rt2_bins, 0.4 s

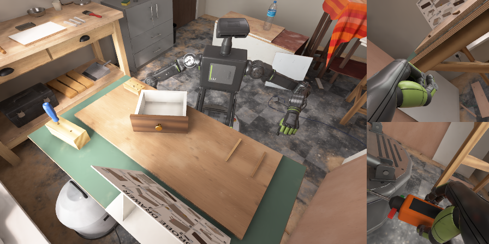R 195 -299 267, -1 32 -95, 60 76 25, 36, tips 14 21 124, 24 72 126, 6 72 125, -10 43 56, -22 42 51. L 499 359 766, 49 -12 -86, -83 23 -51, 0, tips 35 -65 102, 21 -42 64, 5 -40 64, -10 -37 59, -22 -38 54. Base. Camera 1245 -4 1594, -65 -14 -74, -22 97 1

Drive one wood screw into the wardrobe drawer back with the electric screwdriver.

0 124 122 128 128 128 128 200 128 128 128 128 128 128 128 128 128 128 128 128 128 128 128 128 128 128 128 128 128 255 128 128 128 128 128 128 128 128 128 128 128 128 128 128 128 128 128 128
